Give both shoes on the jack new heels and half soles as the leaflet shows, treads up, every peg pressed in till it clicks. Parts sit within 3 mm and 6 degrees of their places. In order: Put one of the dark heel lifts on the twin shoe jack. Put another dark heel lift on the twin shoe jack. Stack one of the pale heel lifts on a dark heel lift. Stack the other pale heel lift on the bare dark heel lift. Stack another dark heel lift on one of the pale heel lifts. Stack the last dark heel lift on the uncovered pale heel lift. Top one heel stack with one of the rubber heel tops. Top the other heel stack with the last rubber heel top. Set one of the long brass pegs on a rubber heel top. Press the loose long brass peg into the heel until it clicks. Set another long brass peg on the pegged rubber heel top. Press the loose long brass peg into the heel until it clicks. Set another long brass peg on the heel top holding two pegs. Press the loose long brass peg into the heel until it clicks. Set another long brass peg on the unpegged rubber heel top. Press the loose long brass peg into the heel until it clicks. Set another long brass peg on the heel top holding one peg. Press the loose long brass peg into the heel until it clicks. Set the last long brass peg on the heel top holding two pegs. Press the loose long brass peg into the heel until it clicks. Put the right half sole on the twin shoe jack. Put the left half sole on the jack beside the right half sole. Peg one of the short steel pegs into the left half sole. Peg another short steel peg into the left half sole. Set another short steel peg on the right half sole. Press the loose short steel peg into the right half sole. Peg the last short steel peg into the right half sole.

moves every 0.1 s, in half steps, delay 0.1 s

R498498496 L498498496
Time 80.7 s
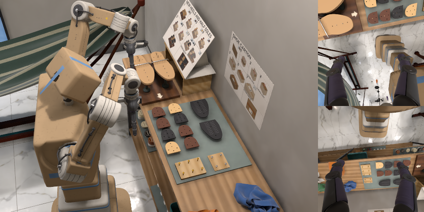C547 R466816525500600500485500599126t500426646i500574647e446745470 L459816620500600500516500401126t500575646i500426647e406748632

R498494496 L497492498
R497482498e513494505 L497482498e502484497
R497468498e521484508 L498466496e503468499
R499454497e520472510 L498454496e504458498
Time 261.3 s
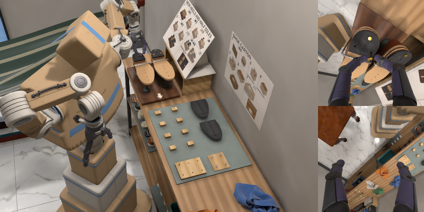C547 R438785461499600500551500586126t500426646i500574647e385717445 L470865706523595480566500575015t500516646i500484647e434766675

L500478498
hold
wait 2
Lt500495500i500506500
hold
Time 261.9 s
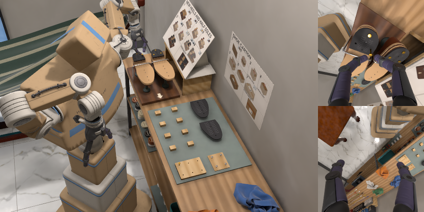C547 R438785461499600500551500586126t500426646i500574647e385717445 L470862706523595480566500575015t500516646i500484647e433763675

Lt500495500i500506500
Lt500495500i500506500
Lt500495500i500506500
Lt500495500i500505500
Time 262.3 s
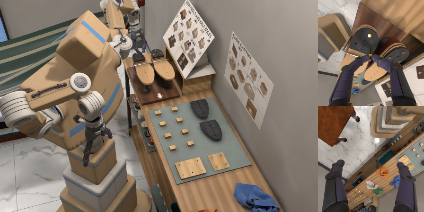C547 R438785461499600500551500586126t500426646i500574647e385717445 L470862706523595480566500575003t500510646i500491647e433763675

L500498498505500505500t500496498i500507497
L503500495515500516500t500490495i500516492
L503502495517500518500t500495498i500508497
L501502496t500496499i500506498
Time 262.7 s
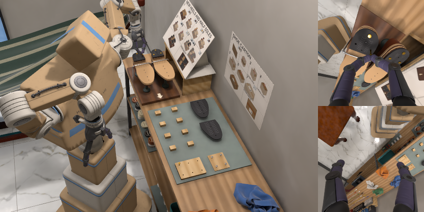C547 R438785461500600500551500586126t500426646i500574647e385717445 L470862706518597484566500575000t500506646i500494647e434762675

L500504498
L498504502t500496498
L496508503t500497498i500505498
L498510500
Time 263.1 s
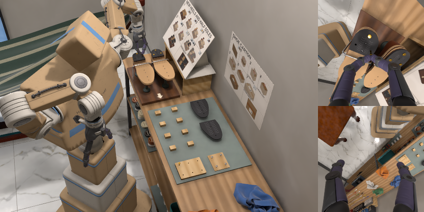C547 R438785460499600500551500586126t500426646i500574647e385717445 L470863706514598488566500575000t500507646i500494647e435761675

L498512498
L500514498
L500518498
L502520500i500503499
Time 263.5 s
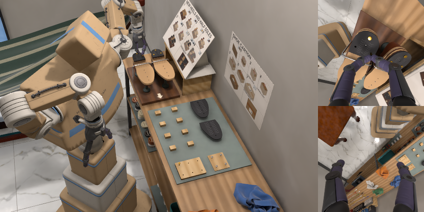C547 R438785460500600500551500586126t500426646i500574647e385717445 L470865706513598488566500575000t500508646i500495646e436762675

L502520500t500497498
L502520500
L502516500
hold
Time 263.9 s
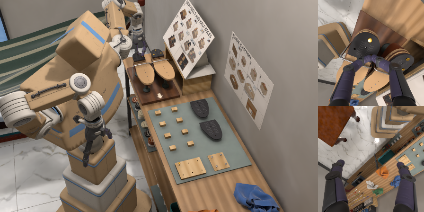C547 R438785460499600500551500586126t500426646i500574647e385717445 L469868706513598488566500575000t500508645i500495645e436764676

Lt500498499i500502500
Lt500492496i500510496
Lt500485493i500519491
L507500495t500488495i500516493
L513480482t500498498i500504498e485488494
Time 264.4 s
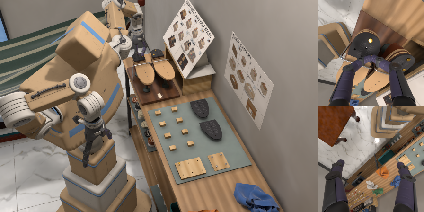C547 R438785460500600500551500586126t500426646i500574647e385717445 L469868706513598488566500575000t500506645i500495644e436765676

L528472455t500509501i500491502
L537478426500500498500t500512501i500486502
L544490406
L548494402497500496500i500493501
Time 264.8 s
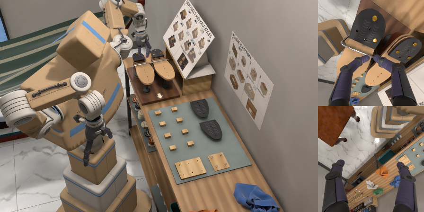C547 R438785461499600500551501586126t500426646i500574647e385717445 L476865695514598488566500575013t500516646i500486646e433761674

L548496404t500501500
L550498401
L548498404496500499500
L550498401e526518510
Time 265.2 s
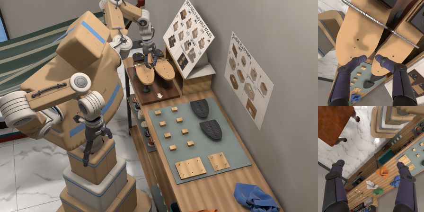C547 R438785461499600500551500586126t500426646i500574647e385717445 L487865674515598487566499575020t500519646i500482647e433761674

L548498402497500496500
L548498400497502496500
L545500398
L541504399496500499500
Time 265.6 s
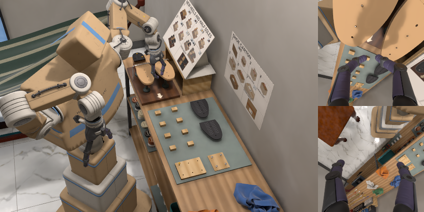C547 R438785460499600500551500586126t500426646i500574647e385717445 L497865654517598486567499575020t500519646i500482647e441765676

L535508398
L527512397498500498500
L521516396497500496500e590538492
L517520396
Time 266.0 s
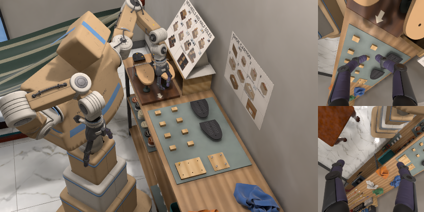C547 R439785460499600500551500586126t500426646i500574647e385717445 L505868632517597485567500575020t500519646i500482647e458770677

L513522399498500498500
L511522397498500498500
L511522399
L511522397498500498500
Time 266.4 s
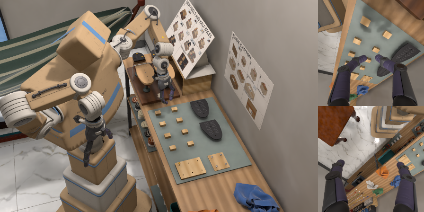C547 R439785460499600500551500586126t500426646i500574647e385717445 L509873610519597483566500575020t500519646i500482647e481778671

L512522395
L513522397498500498500
L513522397
L513522397497500496500
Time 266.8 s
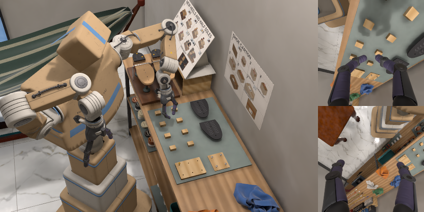C547 R439785460499600500551500586126t500426646i500574647e384717445 L512878588520596482566500575020t500519646i500482647e504787653

L511522399e558526388
L511522399e548522388
L513522397500500498500
L513522397
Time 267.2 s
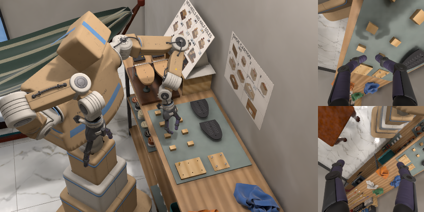C547 R438785460499600500551500586126t500426646i500574647e384717445 L515884567521596481566500575020t500519646i500482647e516793630

L513520397497500496500
L513522397
L513522399497502496500
L513522399
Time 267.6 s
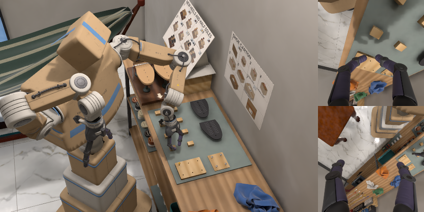C547 R438785460499600500551500586126t500426646i500574647e384717445 L518889545522596481566500575020t500519646i500482647e519799608

L511518415
L506510448498500498500
L503502479
hold
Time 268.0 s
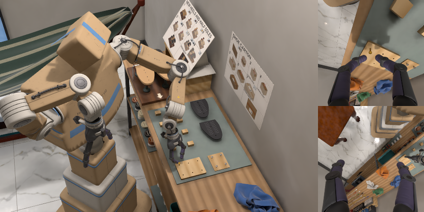C547 R438785460499600500551500586126t500426646i500574647e384717445 L521893529523595480567499574020t500519646i500482647e517803592

hold
hold
hold
hold
hold
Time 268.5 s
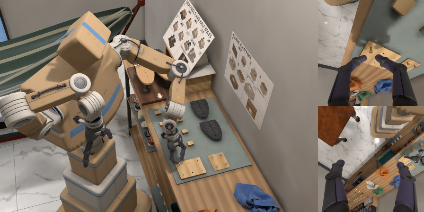C547 R438785460499600500551500586126t500426646i500574647e384717445 L521893529523595479567500574020t500519646i500482647e517803592

L499498504
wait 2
L498496502
hold
L498498502
L498510500
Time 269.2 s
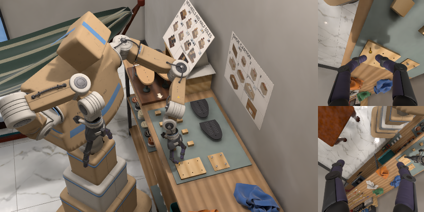C547 R438785460499600500551500586126t500426646i500574647e384717445 L521893530523595479567500574020t500519646i500482647e517803592

L498522500
L500524500
L498522502
L498512502
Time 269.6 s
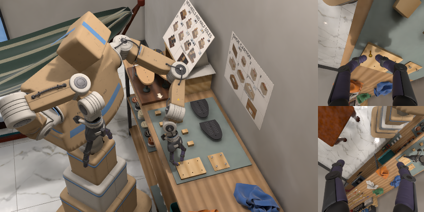C547 R438785460499600500551500586126t500426646i500574647e384717445 L521897529523595480567500574020t500519646i500482647e516805592

hold
hold
Lt500495500i500505500
hold
L498498500t500495500i500505500
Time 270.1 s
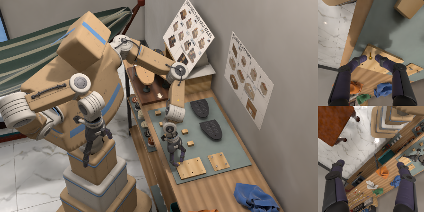C547 R438785460499600500551500586126t500426646i500574647e384717445 L521899530523595479567500574015t500516646i500484647e515806592

L498498500500498500500t500495500i500505500
Lt500495500i500505500
Lt500498500i500501500
Lt500498498i500506497
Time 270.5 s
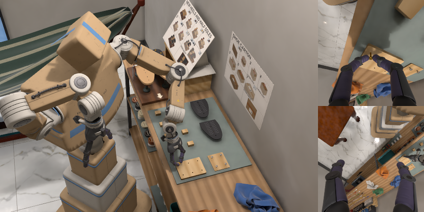C547 R438785460499600500551500586126t500426646i500574647e384717445 L521899529524595480566500575007t500511646i500488648e515806591

Lt500497498i500507496
Lt500496498i500508497
Lt500495499i500506498
hold
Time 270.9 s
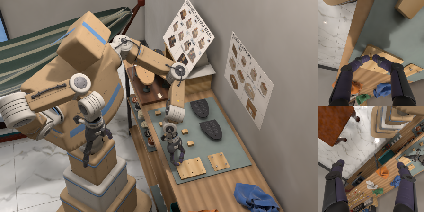C547 R438785460499600500551500586126t500426646i500574647e384717445 L521899529523595480566500575006t500512646i500489646e515806591

L498494500
L498488500
L498466502e508480501
L498448510e516466510
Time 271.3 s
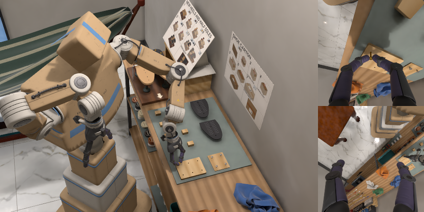C547 R438785460499600500551500586126t500426646i500574647e384717445 L521897529524595480566500575006t500511646i500489647e515806591

L492446542
L487452575
L484460595
L482468606
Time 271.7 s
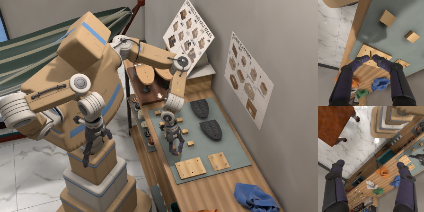C547 R438785460499600500551500586126t500426646i500574647e384717445 L519887539524595479566500575006t500511646i500489647e519800599

L481470612500500502500
L483470612
L482472608
L482472606
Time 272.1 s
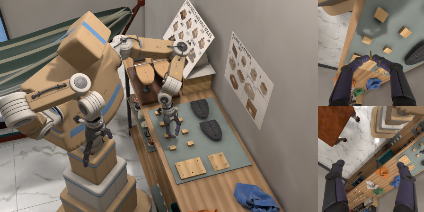C547 R438785460499600500551500586126t500426646i500574647e384717445 L516881563524595479566500575006t500511646i500489647e518795622

L482472608
L480470610
L480470606
L482470606
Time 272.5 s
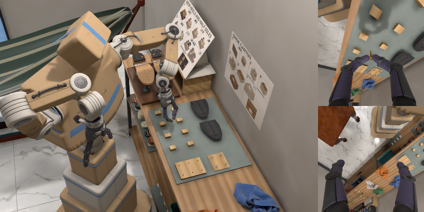C547 R438785460499600500551500586126t500426646i500574647e384717445 L512875585523595479566500575006t500511646i500489647e508789647

L484470606
L482468608
L480468608e364452575
L482470606e361460555
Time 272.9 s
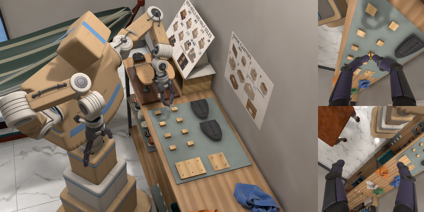C547 R438785460499600500551500586126t500426646i500574647e384717445 L509869608523595479566500575006t500511646i500489647e485779669

L482470606e366462536
L480472606e374466521
L474474607
L467476606
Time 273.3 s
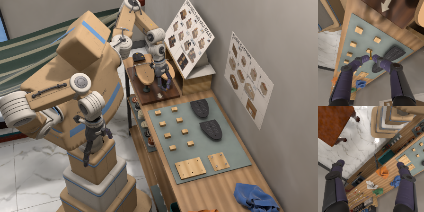C547 R438785460499600500551500586126t500426646i500574647e385717445 L505863631523595479566501575006t500511646i500489647e456770677

L459480603
L450486597
L442492596
L435494593
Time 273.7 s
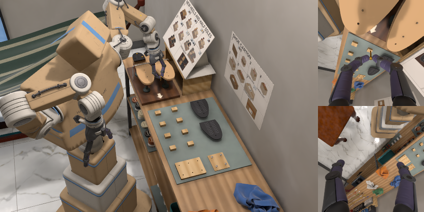C547 R438785460499600500551500586126t500426646i500574647e385717445 L496860652523595479566501575006t500511646i500489647e436764675

L433498589e452466479
L433498589e485448480
L433496589502500500500e507442483
L433496589e510458488
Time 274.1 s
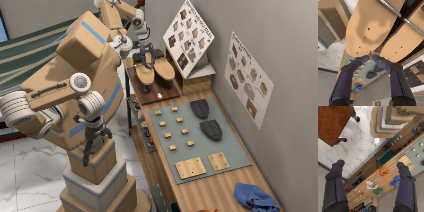C547 R438785461499600500551500586126t500426646i500574647e385717445 L482860672523595479566501575006t500511646i500489647e427756671

L432498587e509478495
L429498590e512492500
L431498589502500500500
L436498583
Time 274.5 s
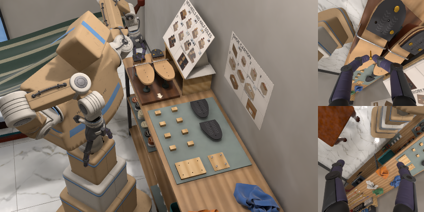C547 R438785461499600500551500586126t500426646i500574647e385717445 L468860691523595479566501575006t500511646i500489647e430751670

L454500559
L478502530
L494500511
L498498500
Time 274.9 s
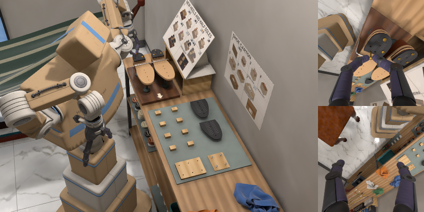C547 R438785461499600500551500586126t500426646i500574647e385717445 L460860702523595479566500575006t500511646i500489647e430755671

hold
hold
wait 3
L499498496
hold
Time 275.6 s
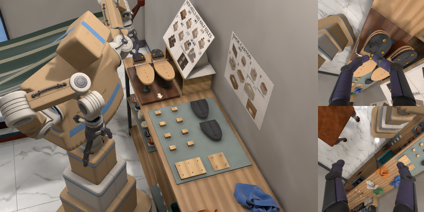C547 R438785461499600500551500586126t500426646i500574647e385717445 L460860702523595480566500575006t500511646i500489647e430755672

hold
hold
L496498501
L494500503
L492504503
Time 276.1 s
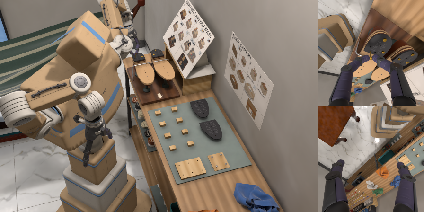C547 R438785461499600500551500586126t500426646i500574647e385717445 L460861702523595480566500575006t500511646i500489647e430755672

L492504503
L494504503
L496504503
L498506500
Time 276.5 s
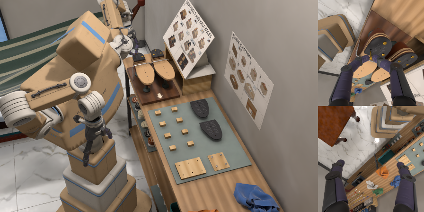C547 R438785461499600500551500586126t500426646i500574647e385717445 L459862703523595479566500575006t500511646i500489647e430756672

L500506498
L500506498
L498504498
L498504498
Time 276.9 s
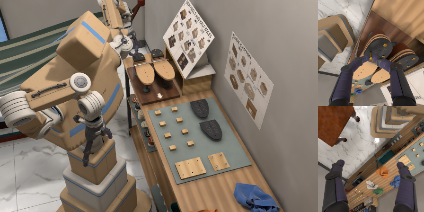C547 R438785461499600500551500586126t500426646i500574647e385717445 L459864703523595479566500575006t500511646i500489647e430758673

L498504498
hold
hold
hold
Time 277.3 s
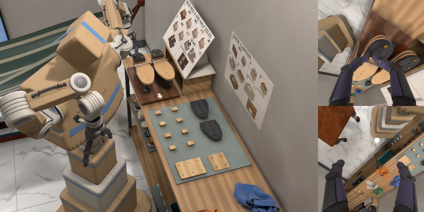C547 R438785461499600500551500586126t500426646i500574647e385717445 L458865703523595479566500575006t500511646i500489647e430759673

Lt500498499i500503499
Lt500499500i500501500
Lt500502500i500498500
Lt500504500i500496500
Lt500504500
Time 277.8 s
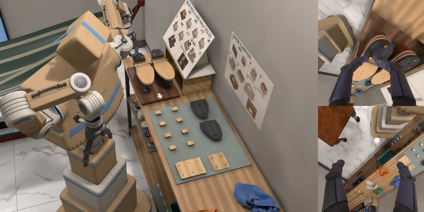C547 R438785461499600500551500586126t500426646i500574647e385717445 L458865703523595480566500575008t500512646i500488647e430759673

Lt500503500
hold
hold
L499490496
L499478496
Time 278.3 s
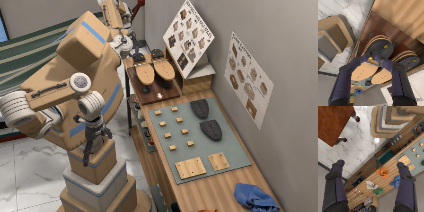C547 R438785461499600500551500586126t500426646i500574647e385717445 L458865703523595480566500575015t500516646i500484647e430759673

L500476498
L500484498
hold
hold
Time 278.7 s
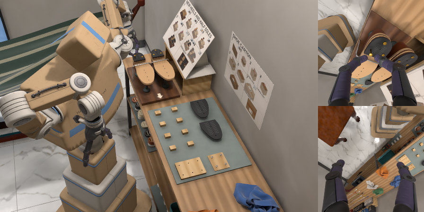C547 R438785460499600500551500586126t500426646i500574647e385717445 L459862703523595480566500575015t500516646i500484647e430756672

hold
Lt500494500i500506500
hold
Lt500494500i500506500
Lt500494500i500506500
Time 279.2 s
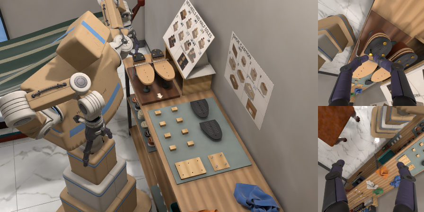C547 R438785461499600500551500586126t500426646i500574647e385717445 L459862703523595480566500575007t500512646i500488647e430756672

Lt500494500i500506500
Lt500497499i500504498
L500498498505500505500t500492496i500513494
L502500498515500516500t500495498i500508497
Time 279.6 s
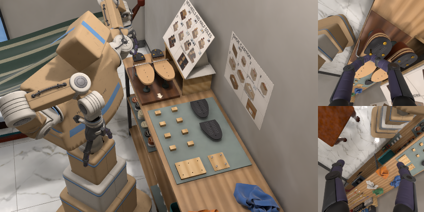C547 R438785461499600500551500586126t500426646i500574647e385717445 L459862703523595480566500575000t500507647i500493647e430756672

L501502496517500520500i500507498
L501506496
L500510498
L498512498t500493497i500510496
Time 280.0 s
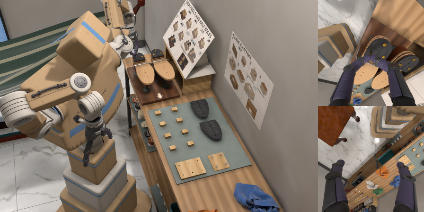C547 R438785460499600500551500586126t500426646i500574647e385717445 L459863703513598488566500575000t500506646i500494647e434753672

L498514498t500488494i500518491
L498514500t500483491i500524486
L500516500i500525486
L500518498
